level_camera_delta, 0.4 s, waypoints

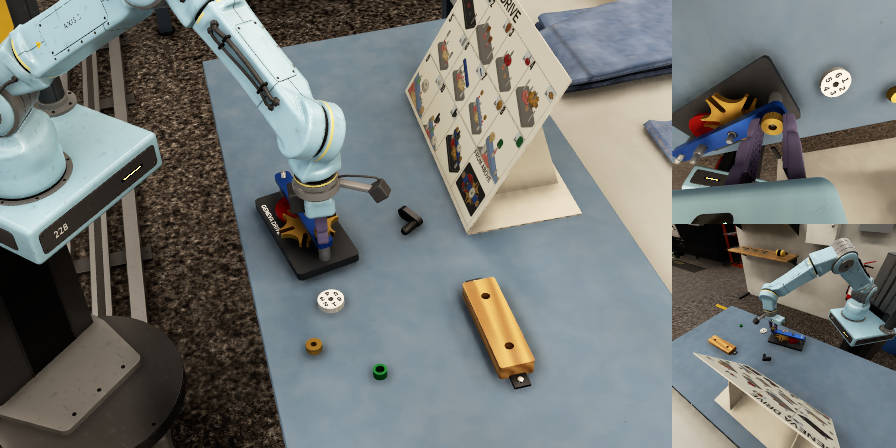R -92 985 1100, 0 100 0, 13 0 -99, 23. Camera 1064, -5 66 75, 100 7 0

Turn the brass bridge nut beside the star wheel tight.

R490503503500604501477
